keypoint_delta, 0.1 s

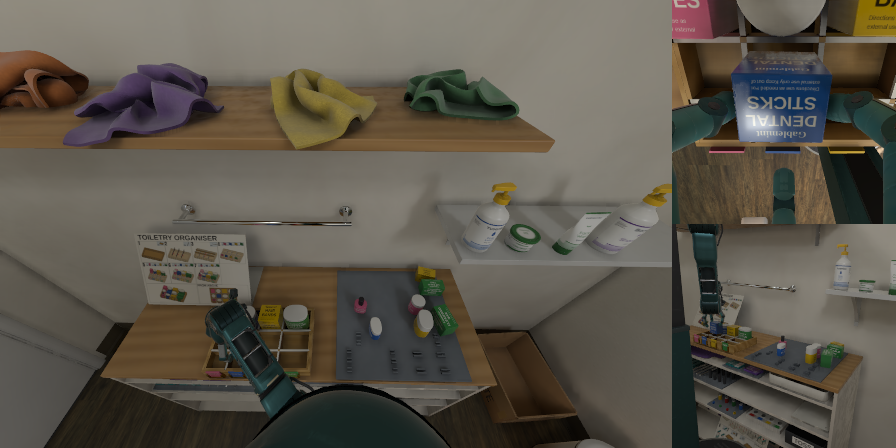R -314 760 270, 0 100 0, 87 0 -50, 71, tips 0 -43 153, 34 20 153, -42 24 152. Base. Head 8 44. Camera 884, 0 69 72, 100 0 0

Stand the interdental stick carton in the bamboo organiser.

R500502501513500492488500507t500508498i491494498m500500500
